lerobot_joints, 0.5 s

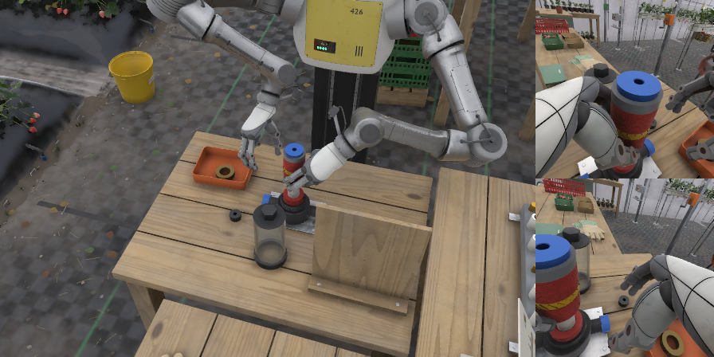R joints 107 48 -109 132 -130 77 -20, 513 -117 168, 23 29 -93, 81 -58 2, 72, tips 11 7 134, 26 95 136, 7 95 135, -11 43 71. L joints 42 41 -52 128 39 -60 83, 551 -23 167, -16 -62 -77, -97 26 0, 50, tips 13 -17 134, 25 -82 136, 6 -83 135, -11 -47 60. Torso joints 718. Base. Camera 1483 215 1186, -65 -22 -73, -30 95 -2
{"right_j1.pos": 107.4, "right_j2.pos": 48.5, "right_j3.pos": -109.4, "right_j4.pos": 132.2, "right_j5.pos": -130.1, "right_j6.pos": 76.7, "right_j7.pos": -20.4, "right_grip.pos": 69, "right_thumb_x.pos": 11.4, "right_thumb_y.pos": 6.6, "right_thumb_z.pos": 133.9, "right_index_x.pos": 26.1, "right_index_y.pos": 94.8, "right_index_z.pos": 135.6, "right_middle_x.pos": 6.9, "right_middle_y.pos": 94.6, "right_middle_z.pos": 135.2, "right_ring_x.pos": -10.9, "right_ring_y.pos": 43.3, "right_ring_z.pos": 70.9, "left_j1.pos": 42.2, "left_j2.pos": 40.8, "left_j3.pos": -51.9, "left_j4.pos": 127.7, "left_j5.pos": 38.9, "left_j6.pos": -59.6, "left_j7.pos": 82.8, "left_grip.pos": 48, "left_thumb_x.pos": 13.0, "left_thumb_y.pos": -16.6, "left_thumb_z.pos": 134.0, "left_index_x.pos": 25.4, "left_index_y.pos": -82.4, "left_index_z.pos": 135.5, "left_middle_x.pos": 5.9, "left_middle_y.pos": -82.6, "left_middle_z.pos": 135.1, "left_ring_x.pos": -11.0, "left_ring_y.pos": -46.8, "left_ring_z.pos": 60.2, "t1.pos": 718.2, "forward.pos": 0.0, "left.pos": 0.0, "turn_left.pos": 0.0}

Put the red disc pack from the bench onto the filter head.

{"right_j1.pos": 110.6, "right_j2.pos": 56.0, "right_j3.pos": -117.1, "right_j4.pos": 124.6, "right_j5.pos": -131.3, "right_j6.pos": 55.8, "right_j7.pos": -50.1, "right_grip.pos": 69, "right_thumb_x.pos": 11.8, "right_thumb_y.pos": 6.2, "right_thumb_z.pos": 133.6, "right_index_x.pos": 26.1, "right_index_y.pos": 94.9, "right_index_z.pos": 135.6, "right_middle_x.pos": 7.2, "right_middle_y.pos": 94.4, "right_middle_z.pos": 135.4, "right_ring_x.pos": -10.9, "right_ring_y.pos": 43.8, "right_ring_z.pos": 70.3, "left_j1.pos": 40.1, "left_j2.pos": 40.3, "left_j3.pos": -53.7, "left_j4.pos": 125.9, "left_j5.pos": 36.3, "left_j6.pos": -57.0, "left_j7.pos": 81.9, "left_grip.pos": 34, "left_thumb_x.pos": 21.0, "left_thumb_y.pos": -52.5, "left_thumb_z.pos": 125.0, "left_index_x.pos": 23.7, "left_index_y.pos": -64.2, "left_index_z.pos": 131.5, "left_middle_x.pos": 6.1, "left_middle_y.pos": -64.5, "left_middle_z.pos": 130.1, "left_ring_x.pos": -11.0, "left_ring_y.pos": -46.2, "left_ring_z.pos": 60.3, "t1.pos": 718.8, "forward.pos": 0.0, "left.pos": 0.0, "turn_left.pos": 0.0}
